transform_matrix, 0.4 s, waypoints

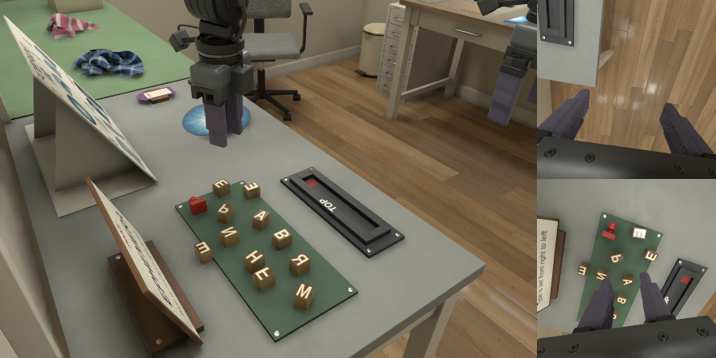R 202 -406 972, 0 -1 -100, -49 87 0, 36. L 462 -38 1025, 0 0 -100, 0 100 0, 94. Camera 738 -671 1305, -68 44 -58, 55 84 0
right matrix: -0.871 -0.491 -0.001 0.202 -0.491 0.871 -0.006 -0.406 0.004 -0.004 -1.000 0.972; gripper: 0.036
left matrix: -1.000 0.000 0.001 0.462 0.000 1.000 0.000 -0.038 -0.001 0.000 -1.000 1.025; gripper: 0.094

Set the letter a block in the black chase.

right matrix: -0.898 -0.440 0.003 0.253 -0.440 0.898 0.004 -0.387 -0.005 0.002 -1.000 0.898
left matrix: -1.000 0.000 0.000 0.462 0.000 1.000 0.000 -0.038 0.000 0.000 -1.000 1.025
